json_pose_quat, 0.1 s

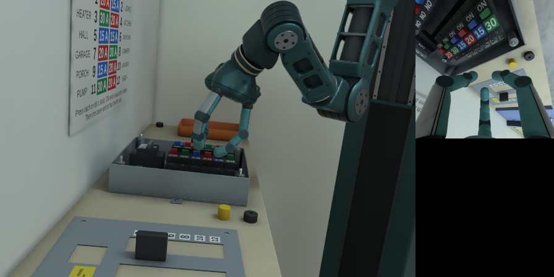R 442 -61 119, 33 -9 -94, 21 98 -2, 32, tips 0 -24 153, 21 12 153, -21 12 153. Base. Camera 901 513 300, -61 -76 -23, -79 60 10
{"arm": {"position": [0.442, -0.061, 0.119], "rotation": [0.171, 0.103, 0.980, -0.029], "gripper": 0.032, "thumb": [0.000, -0.024, 0.153], "index": [0.021, 0.012, 0.153], "middle": [-0.021, 0.012, 0.153]}, "base": [0.000, 0.000, 0.000]}

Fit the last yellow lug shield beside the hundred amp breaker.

{"arm": {"position": [0.445, -0.011, 0.115], "rotation": [0.159, 0.036, 0.987, -0.008], "index": [0.021, 0.013, 0.153], "middle": [-0.021, 0.012, 0.152]}}
